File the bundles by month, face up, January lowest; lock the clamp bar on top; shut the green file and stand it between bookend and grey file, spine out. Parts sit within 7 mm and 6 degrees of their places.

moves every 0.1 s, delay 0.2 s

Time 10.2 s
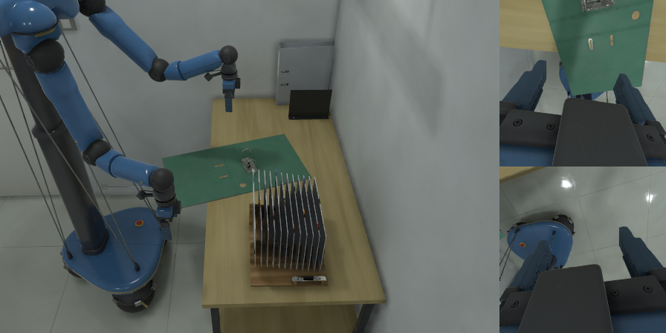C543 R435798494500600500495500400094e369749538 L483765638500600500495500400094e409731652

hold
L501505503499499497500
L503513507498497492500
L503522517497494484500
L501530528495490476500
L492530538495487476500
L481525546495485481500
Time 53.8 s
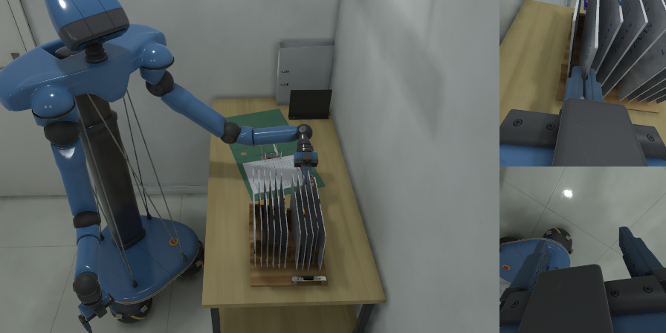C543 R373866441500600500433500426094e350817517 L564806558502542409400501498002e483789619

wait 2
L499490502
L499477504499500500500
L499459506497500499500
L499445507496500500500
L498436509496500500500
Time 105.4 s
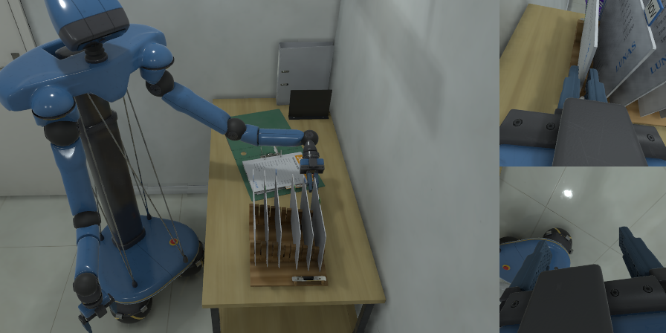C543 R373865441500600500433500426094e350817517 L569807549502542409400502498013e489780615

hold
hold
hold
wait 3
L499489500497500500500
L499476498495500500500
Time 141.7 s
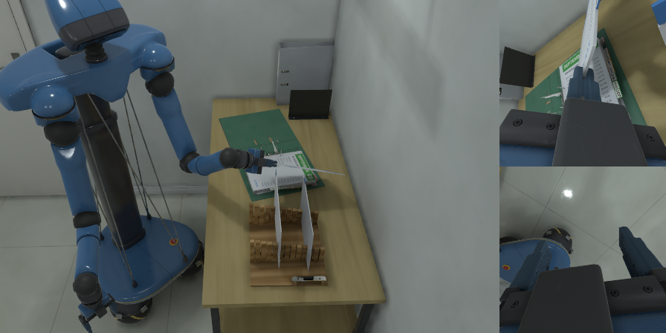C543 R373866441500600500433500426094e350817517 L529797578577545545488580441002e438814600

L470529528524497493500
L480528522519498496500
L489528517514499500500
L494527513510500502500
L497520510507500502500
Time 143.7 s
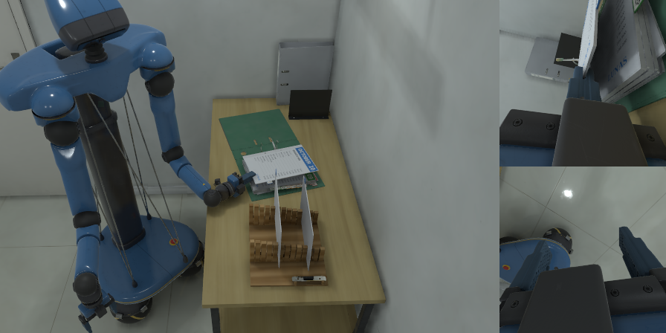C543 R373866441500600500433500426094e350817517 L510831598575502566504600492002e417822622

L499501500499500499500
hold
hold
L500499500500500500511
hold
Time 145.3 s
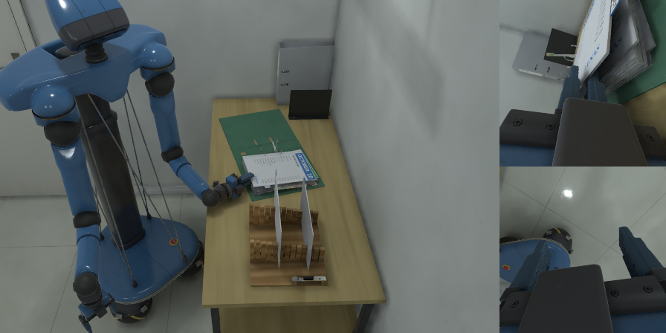C543 R373866441500600500433500426094e350817517 L508833597575507565504599485013e416822623

L488481494496503504500
L503479491493507505500
L517481489488512508500
L530485485483519511500
L537488481480523513500
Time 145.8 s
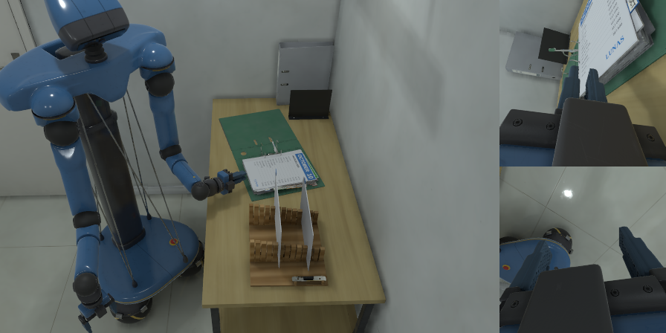C543 R373866441500600500433500426094e350817517 L500826593578519560494597476013e414822626

L538489480479524514500
L537488479479525514500
L535488479479524513500
L534487479480523513500
L534487480480524513500
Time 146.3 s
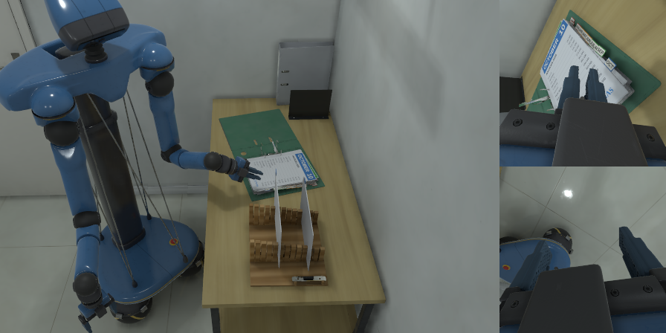C543 R373866441500600500433500426094e350817517 L519819583584554512457578454013e416822624

L533487480479524514500
L533485480479524515500
L533484480479525515500
L533483480478525515500
L532482481478525515500
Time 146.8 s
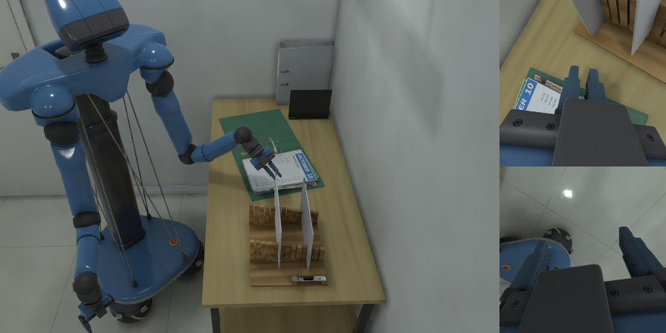C543 R373866441500600500433500426094e350817517 L538812572560566455420543458013e439818618

L529482484480523514500
L526484487482520513500
L519487490486516510500
L513491493490511507500
L506495496495506504500
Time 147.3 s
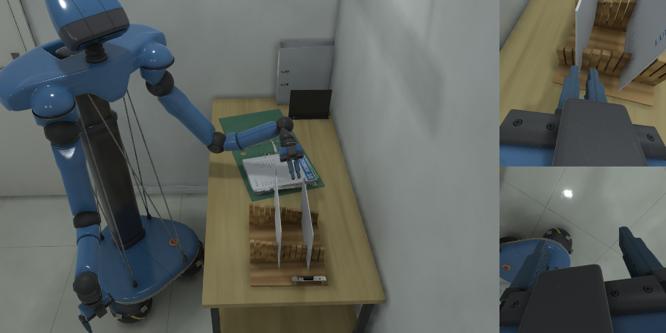C543 R373865441500600500433500426094e350817517 L554802563515550415401509488013e471801621

hold
L500500500
L500500500
hold
L500502495
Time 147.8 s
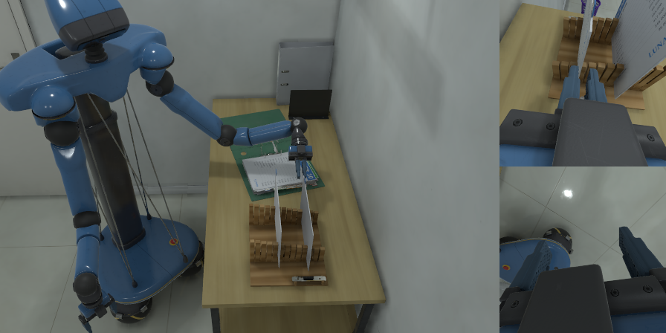C543 R373866441500600500433500426094e350817517 L558800561502542409400501499013e479794621

L500505489500499499500
L501509482
L501511476
L501510478
L500507485
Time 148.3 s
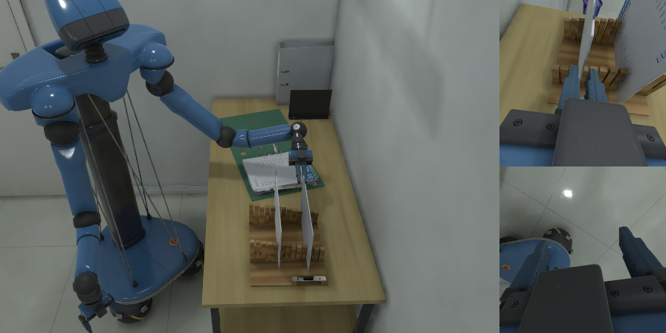C543 R373865441500600500433500426094e350817517 L558803555503542410400502498013e479794619

L500503493
hold
hold
L500500500500500500487
L500500500
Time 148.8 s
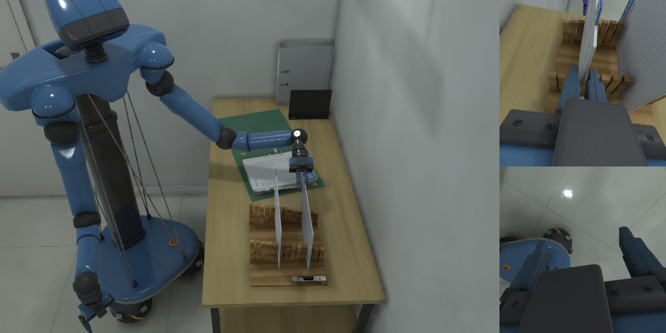C543 R373865441500600500433500426094e350817517 L558805549503542410400502498013e479793616

hold
hold
hold
hold
L500489504497500500500
L500476509493500500500
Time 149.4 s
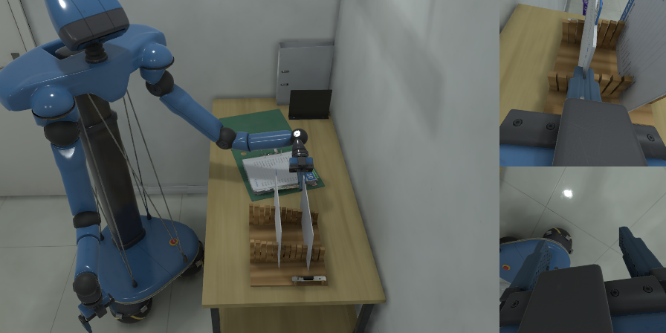C543 R373866441500600500433500426094e350817517 L558806549503543410400502498002e479793616

L499459515489500499500
L498446519486500499500
L498443520487498498500
L498447519492495496500
L497463516503488492500
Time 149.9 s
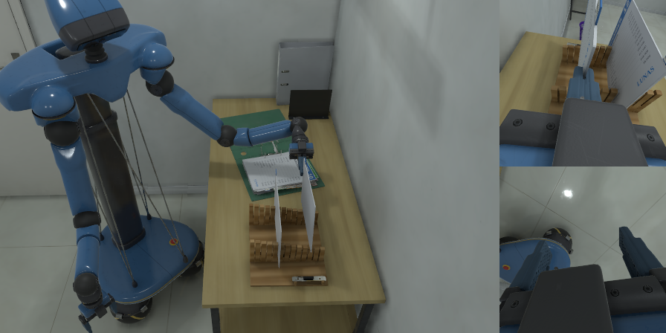C543 R373866441500600500433500426094e350817517 L558786556504527404400502497002e479793619

L495479513512482489500
L491495511517477489500
L488506510519473489500
L482514510520471490500
L477520510519471491500
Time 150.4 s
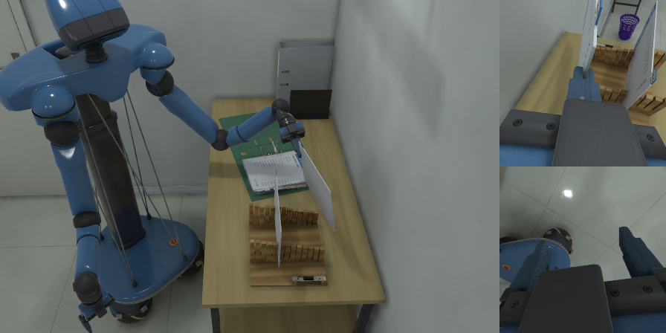C543 R373865441500600500433500426094e350817517 L555774564539540417408523468002e473800621

L473523511518473491500
L471524512518474492500
L471525513520475492500
L471526514521475492500
L470527517523475492500
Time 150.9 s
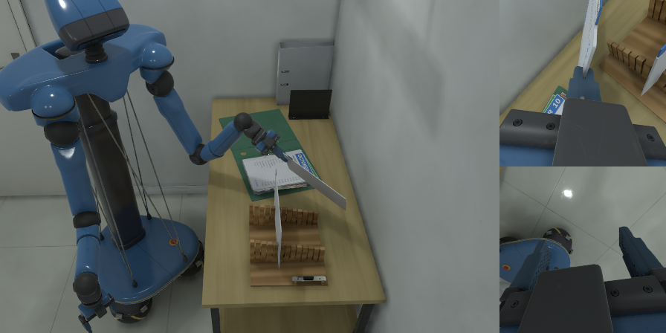C543 R373866441500600500433500426094e350817517 L542786571579553469441553440002e449813612

L470528519524476491500
L470530522525476491500
L469531525526475491500
L469530526525476489500
L469529526524479488500
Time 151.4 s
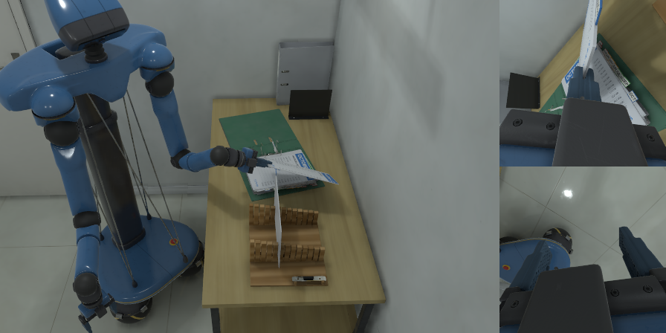C543 R373866441500600500433500426094e350817517 L525801582586539532480585452002e428820612

L474529523521486491500
L481528520517492495500
L488529517514496499500
L494527514511498501500
L497521510507500502500
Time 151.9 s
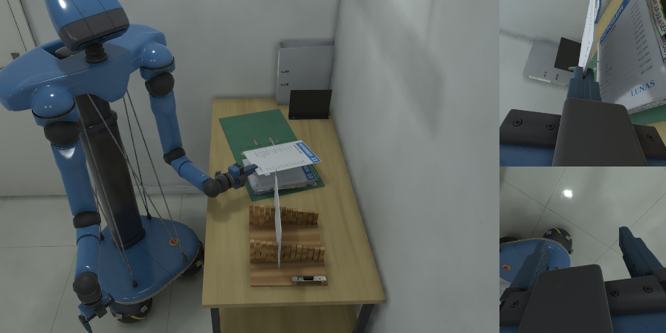C543 R373866441500600500433500426094e350817517 L511817594576506565505599486002e419822619

L498514506505500501500
L498507504
L499502503
hold
hold
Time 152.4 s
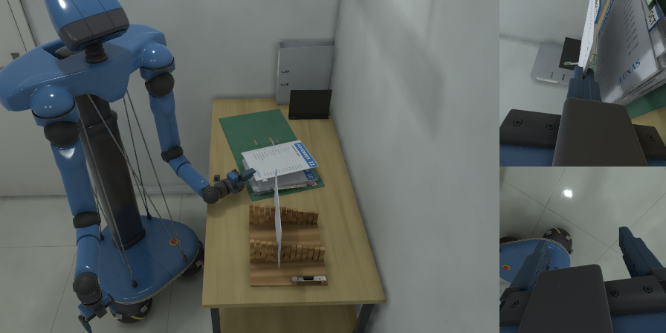C543 R373866441500600500433500426094e350817517 L510825598577500564503600496002e416822623

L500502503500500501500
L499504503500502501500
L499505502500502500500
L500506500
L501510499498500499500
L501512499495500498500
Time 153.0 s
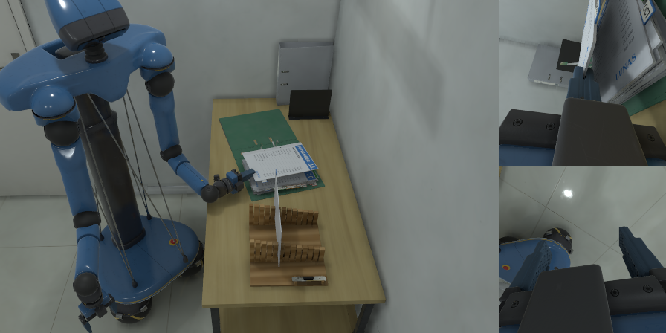C543 R373865441500600500433500426094e350817517 L510827599579501562501600496002e414822625

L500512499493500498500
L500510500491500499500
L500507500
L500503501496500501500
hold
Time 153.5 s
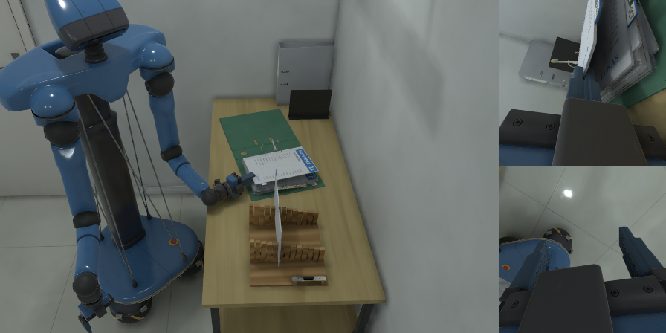C543 R373866441500600500433500426094e350817517 L510833598579504562505599488002e415822625

hold
L500499500500500500511
hold
hold
hold
hold
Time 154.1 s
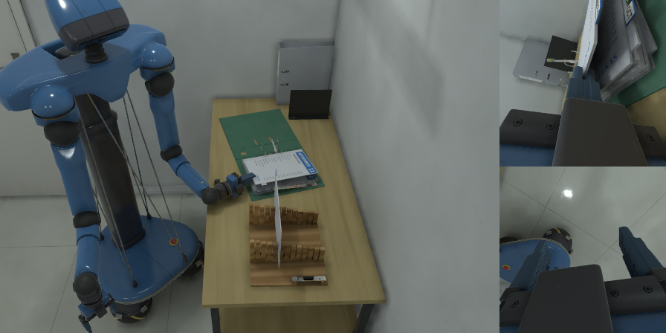C543 R373866441500600500433500426094e350817517 L510833598579506561504599486010e415822625

hold
L494500499499500501500
L487501497498500502500
L479498494497500503500
L475494493497500504500
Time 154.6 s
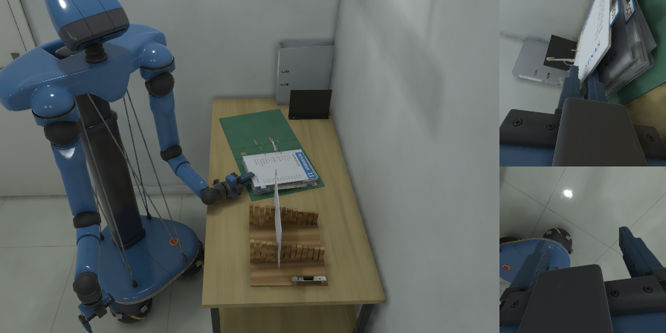C543 R373866441500600500433500426094e350817517 L509833598579506561503599485013e415822625

L480485493496501505500
L489478492495504505500
L502477489490510507500
L514480485485517511500
L521482481481522514500
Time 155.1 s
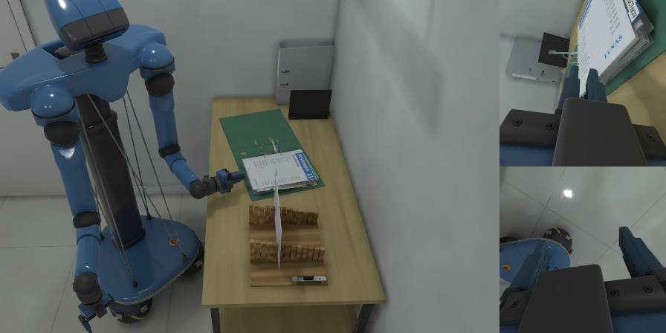C543 R373866441500600500433500426094e350817517 L499827594579517558495597478013e412822629

L524484478478525516500
L523485478478525515500
L521485479479524514500
L520485479479523514500
L519484478480523514500
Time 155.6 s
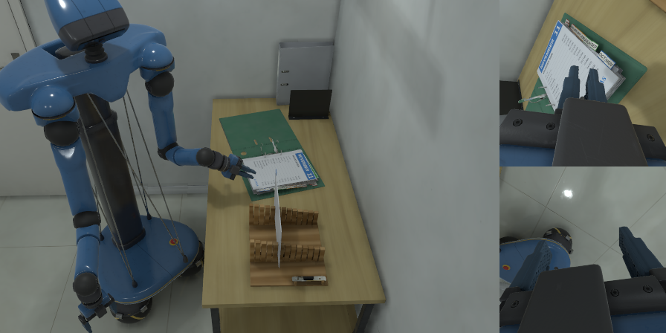C543 R373866441500600500433500426094e350817517 L511817583584555506453576454013e411822629

L518483478480524514500
L516483479479524514500
L516482478478524515500
L517479477477526516500
L517477478477527517500
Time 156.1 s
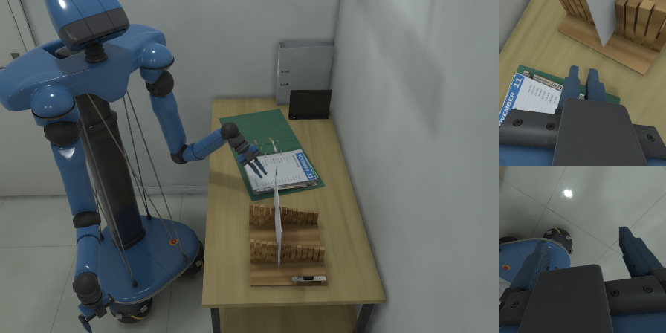C543 R373866441500600500433500426094e350817517 L520809572561565455421545458013e427821622

L516477480478526516500
L512479484481522514500
L508485490486515510500
L504490494492509505500
L501496497497504502500
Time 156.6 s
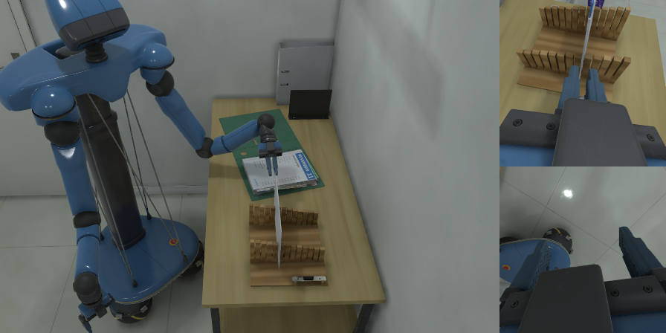C543 R373866441500600500433500426094e350817517 L530796561509547412400505493013e455812621

hold
L499500500
hold
L500501497
L500504491499499500500
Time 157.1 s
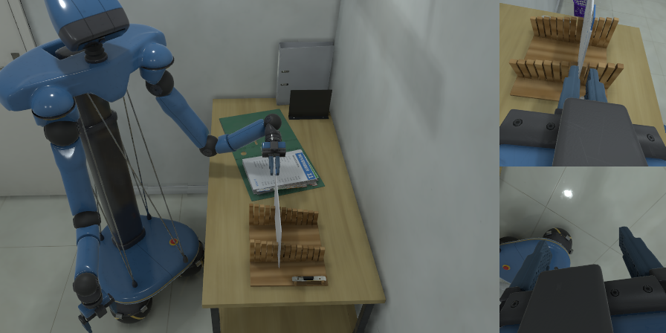C543 R373866441500600500433500426094e350817517 L530795560502543410400502499013e460809621

L500508484
L501511478
L501510477
L500507482
L500504491
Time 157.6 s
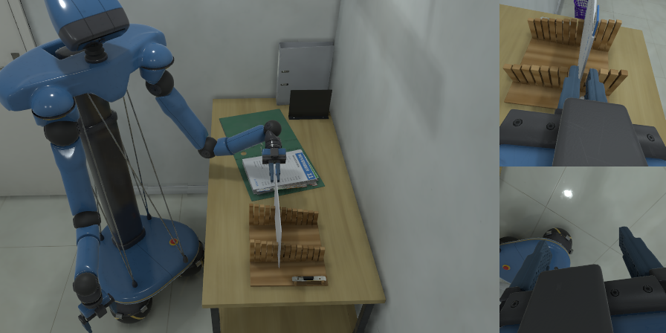C543 R373866441500600500433500426094e350817517 L531799552503542409400502498013e459810619

L500502497
L500500500
hold
L500499500500500500487
hold
hold
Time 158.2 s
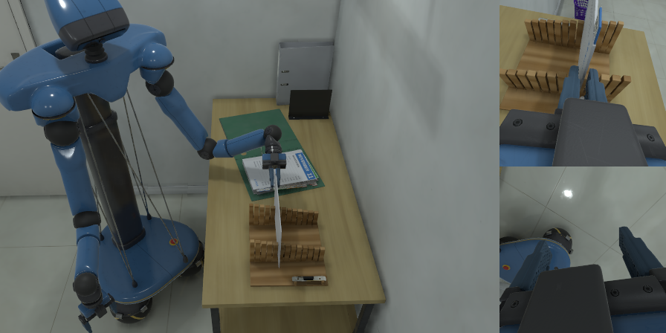C543 R373865441500600500433500426094e350817517 L531801549503542409400502498013e458810617

hold
hold
hold
L499490505497500500500
L499478511493500500500
L499461519486500500500
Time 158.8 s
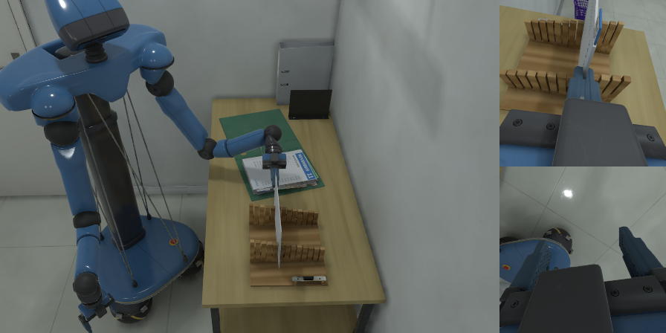C543 R373866441500600500433500426094e350817517 L531800548503542409400502498002e458810617

L499448524482500499500
L500446524484497497500
L502452521490493494500
L505467516500486490500
L509483512510480487500
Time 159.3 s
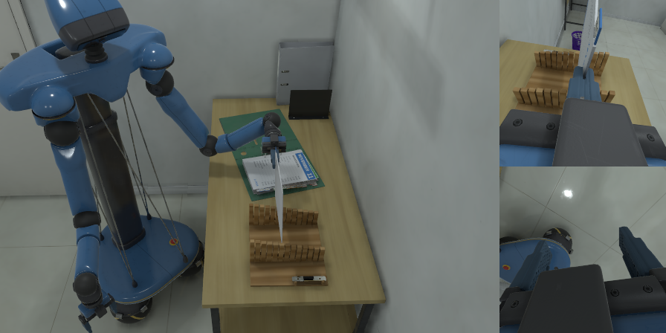C543 R373865441500600500433500426094e350817517 L531779559505520402400503495002e460809622

L511498509516475487500
L511509510519473487500
L510519511521473489500
L508525512523473491500
L505529514524474492500
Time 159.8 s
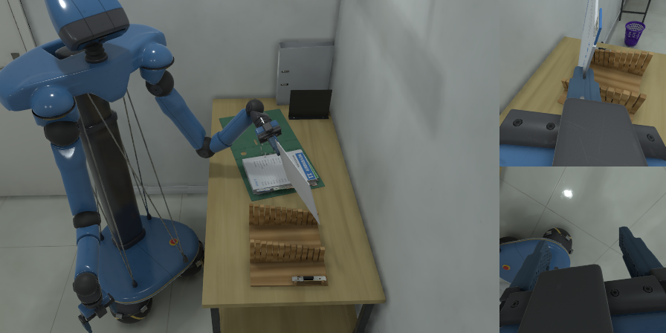C543 R373866441500600500433500426094e350817517 L535772565542531415410526465002e455812621

L502531515525475493500
L498532516525475493500
L495531517525475494500
L489531518525475494500
L483532519524473494500
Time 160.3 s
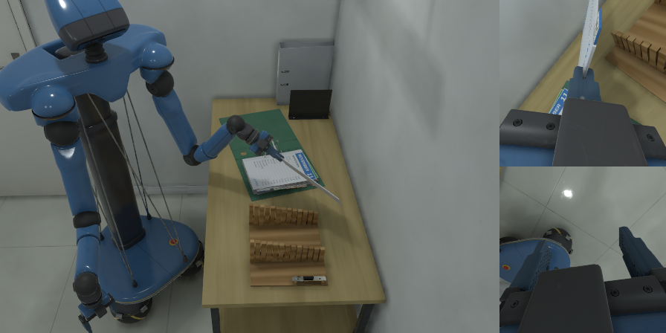C543 R373866441500600500433500426094e350817517 L538788574583550474444564446002e440817613

L474532521523472492500
L466532523522473490500
L461529523521476487500
L460526522519480485500
L467525519517487488500
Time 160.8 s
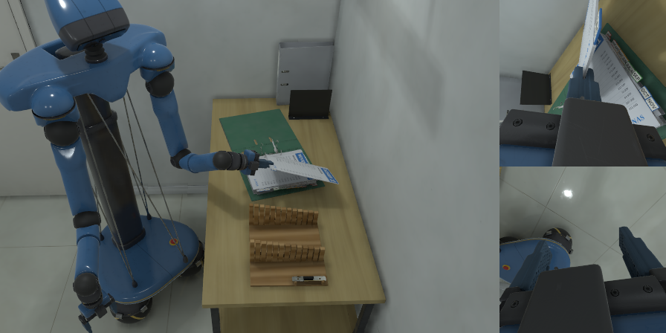C543 R373866441500600500433500426094e350817517 L526804585585535540481590461002e427820613

L477526517515493493500
L487529515512497498500
L493528513510499501500
L497521510507500502500
L498514507505500501500
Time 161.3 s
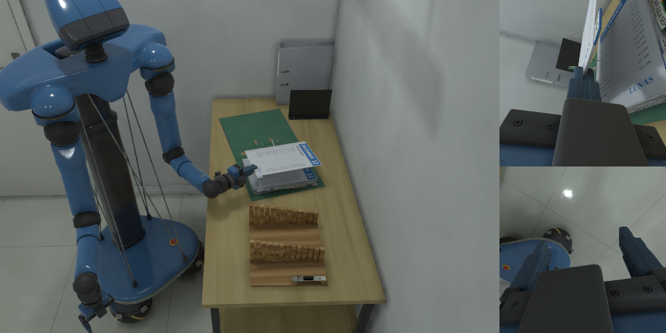C543 R373866441500600500433500426094e350817517 L511818595577504564504599488002e417822621

L499507503
hold
hold
hold
L499500500500499499500
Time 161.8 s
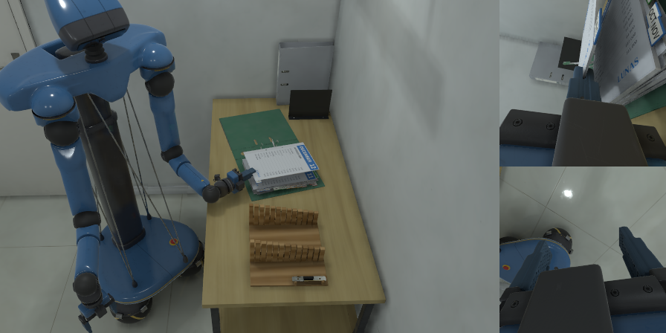C543 R373866441500600500433500426094e350817517 L510825598577501564502600496002e416822624

L499501500500498499500
L499503500
L500506500
L500510500499500499500
L500512500497500498500
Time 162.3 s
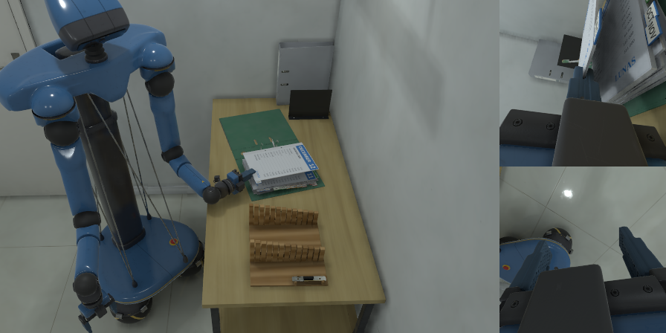C543 R373866441500600500433500426094e350817517 L510826598576501565503600496002e416822623

L500510499495500498500
L500507499495500498500
L500503500497500499500
hold
hold
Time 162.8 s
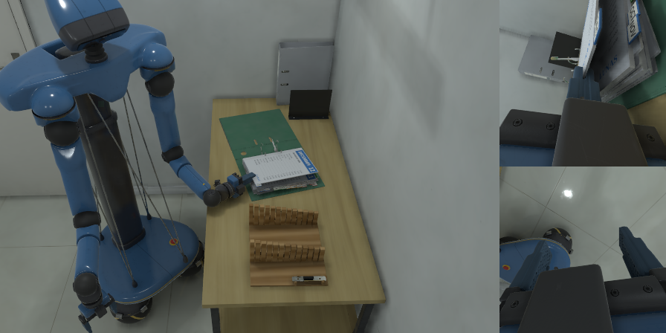C543 R373866441500600500433500426094e350817517 L510832598576504565505599488002e417822623

L499499500500499500511
hold
L500499500500500499500
hold
hold
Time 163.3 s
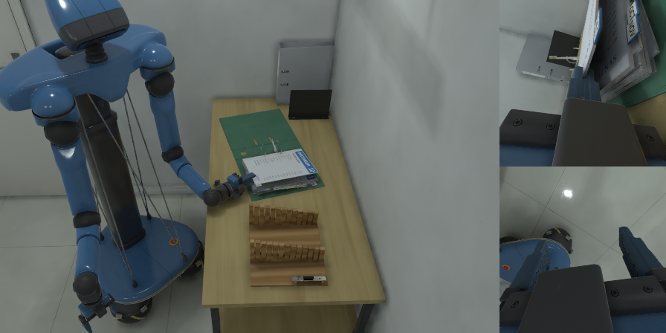C543 R373866441500600500433500426094e350817517 L510832598575505566504599488002e417822622

hold
hold
hold
R495498497499506500460 L494500499
R488495494499513500460 L488500497
R479491490498522500460 L480498494
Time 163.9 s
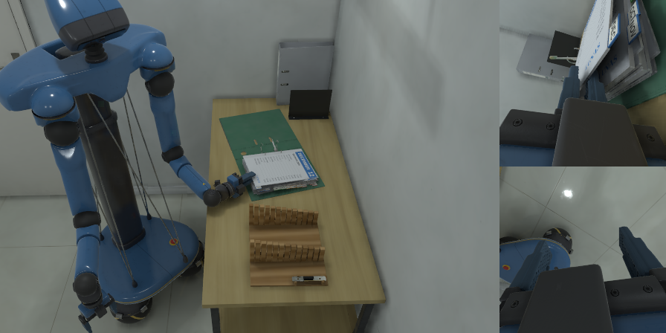C543 R373865441500600500432500427094e350817517 L510832598575505565505599488013e417822622

R471488486497530499500 L476494493
R466486484496535499460 L478487493499501501500
R464486484496537499466 L482481492497502502500
R464485484496538499500 L485482487492504505500
R464485485497538500500 L487488481486508509500
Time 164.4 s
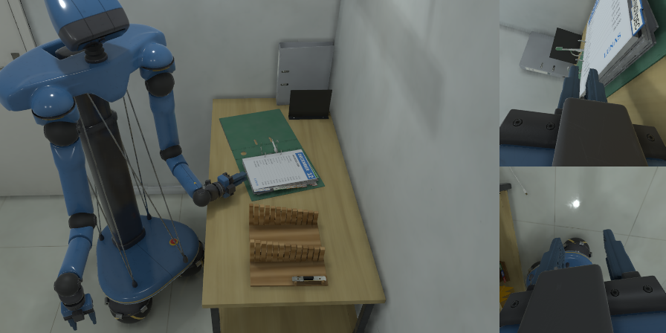C543 R358860434500600495405498470053e347816515 L499828594576506564503599486013e414822625

R463485486497538499500 L487495473480512513500
R463485486497538499500 L485500466475514515500
R463484485497538499500 L484502463472515517500
R464485486496537499500 L483502462472516518500
R463484486496538499500 L482502461472517518500
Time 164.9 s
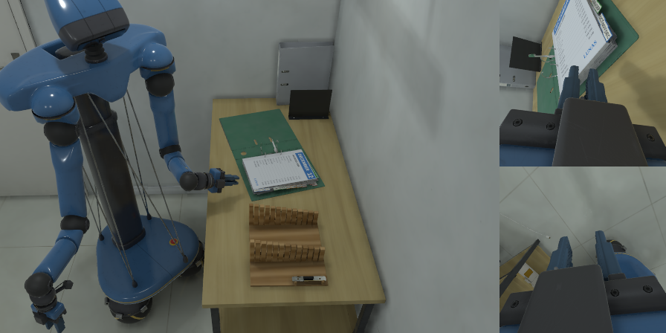C543 R338852426496599490409501542034e341814510 L491824580581543540477586455013e413822627

R463484486496538499500 L481501461472517517500
R462483486495538499500 L481499461472516517500
R462484487495537498500 L480498461472516518500
R463484487495537498500 L480498462473516517500
R463484488494538499500 L482497466475514515500
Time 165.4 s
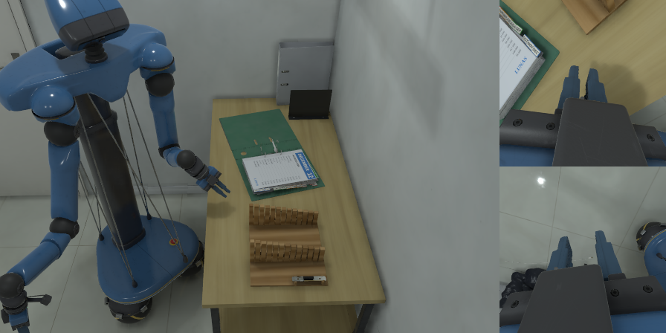C543 R320844419491599487453507588034e335810502 L482825561568573489440546434013e412822630

R462483488494538499500 L486497474481511512500
R463483489495538498500 L491498484487507508500
R463482489495538498500 L496500492493503504500
R463482490495537498500
R464482492496537498500
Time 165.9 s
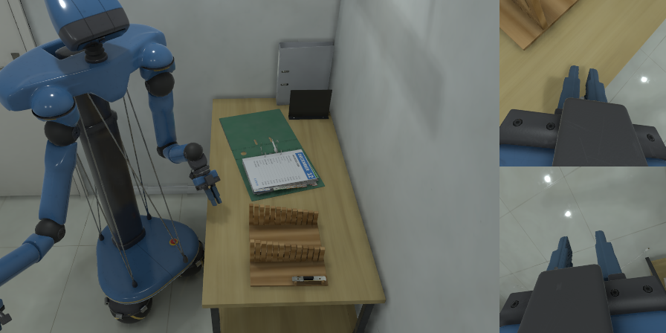C543 R297834411484598486530518594034e327803493 L473823545541573445419502441013e410822632

R465482493496538498500
R465480494496538497500
R466479496497537497500
R468479498498536497500
R472480499499534498500
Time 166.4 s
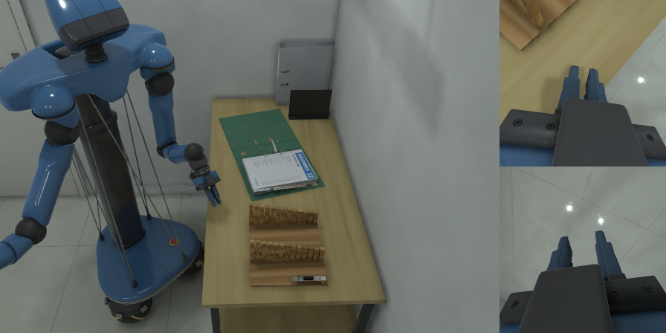C543 R277824407481598492585520549034e317792484 L473823544540573445419501442013e409822632

R479484500499525498500
R487489501499516499500
R494495501500508500500
R498498500500503500500
hold
